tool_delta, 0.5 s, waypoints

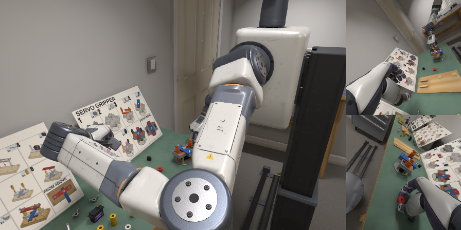R 124 577 980, 0 100 0, -80 0 -60, 16, tips 15 31 124, 24 62 125, 6 61 125, -10 40 61, -21 40 55. L -205 374 588, 3 92 40, -9 40 -91, 40, tips 15 -19 124, 21 -74 125, 4 -74 125, -12 -75 122, -28 -77 109. Base. Camera 596, 0 39 92, 100 1 0

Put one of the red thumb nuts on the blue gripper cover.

R500500468500500500485t501509498i499496499m500495498r500501496l500501497 L500500500500500500499t500500500i500501500m500500500r500500500l500499500 B500500500
